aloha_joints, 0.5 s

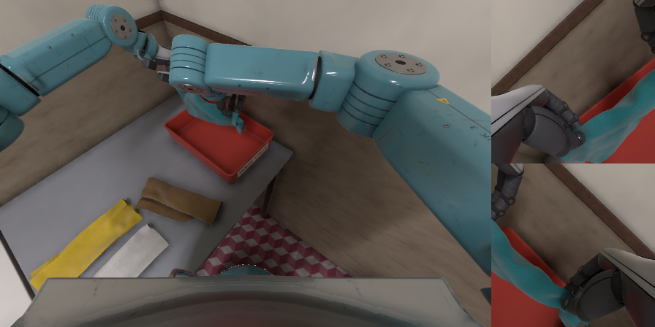R joints 93 -5 -89 77 47 -104 111, 541 42 193, 5 2 -100, 83 -56 3, 1, tips 14 40 123, 21 55 125, 4 57 124. L joints 87 35 -76 69 85 -57 -7, 651 182 193, -1 -4 -100, -79 61 -2, 0, tips 16 -42 123, 21 -56 125, 4 -54 124. Torso joints 292. Base. Head 0 57. Camera 143 0 554, 54 0 -84, 0 -100 0
[1.525, 0.609, -1.324, 1.197, 1.487, -0.987, -0.114, 0.00, 0.016, -0.042, 0.123, 0.021, -0.056, 0.125, 0.004, -0.054, 0.124, 1.615, -0.083, -1.546, 1.342, 0.829, -1.818, 1.944, 0.01, 0.014, 0.040, 0.123, 0.021, 0.055, 0.125, 0.004, 0.057, 0.124, 0.292, 0.000, 0.000, 0.000, -0.001, 1.000]

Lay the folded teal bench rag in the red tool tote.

[1.524, 0.610, -1.323, 1.199, 1.486, -0.985, -0.112, 0.00, 0.017, -0.048, 0.121, 0.021, -0.052, 0.123, 0.004, -0.054, 0.123, 1.615, -0.083, -1.547, 1.342, 0.829, -1.820, 1.945, 0.00, 0.016, 0.046, 0.121, 0.021, 0.050, 0.123, 0.004, 0.056, 0.124, 0.292, 0.000, 0.000, -0.029, 0.000, 0.999]
